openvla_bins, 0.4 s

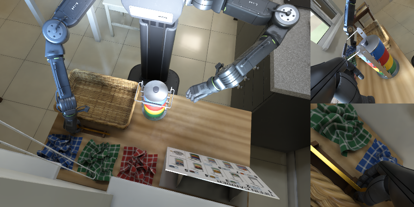R -394 122 1076, 1 18 98, -22 96 -18, 8, tips 13 29 105, 20 50 106, 5 49 106, -8 34 55, -18 33 50. L 173 -31 931, -4 42 91, 99 -10 9, 26, tips 13 -13 105, 13 -66 105, 6 -37 62, -8 -34 56, -18 -33 50. Base. Camera 1069, 4 -42 -91

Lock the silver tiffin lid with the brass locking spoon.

128 128 128 128 128 128 0 128 130 127 128 125 128 128 126 128 128 128 128 128 128 128 128 128 128 128 128 128 81 128 128 128 128 128 128 128 128 128 128 128 128 128 128 128 128 128 128
